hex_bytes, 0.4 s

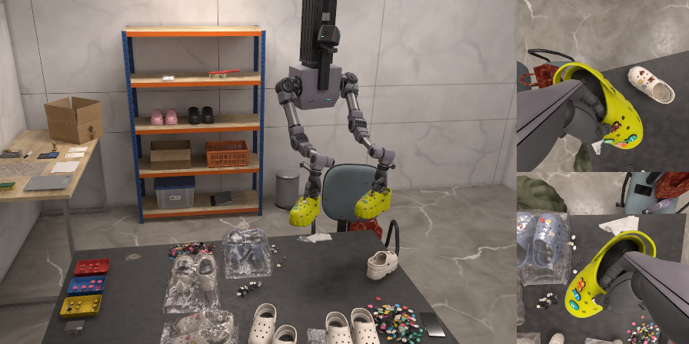R 267 1108 2261, -43 55 -72, 28 84 47, 0, tips 15 39 123, 21 55 125, 5 54 125, -12 43 55, -28 40 51. L 656 1107 2350, -65 61 -45, -52 -79 -32, 0, tips 15 -37 123, 21 -52 124, 5 -53 126, -12 -43 55, -28 -41 51. Base. Camera 1478, 1 39 92, 100 -1 0

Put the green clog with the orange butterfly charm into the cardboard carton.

8237EF8117FA82A829FFF80080080080080080080080080080080080080080080080C7DE7E07F38067F0FFF800800800800800800800800800800800800800800800800800800
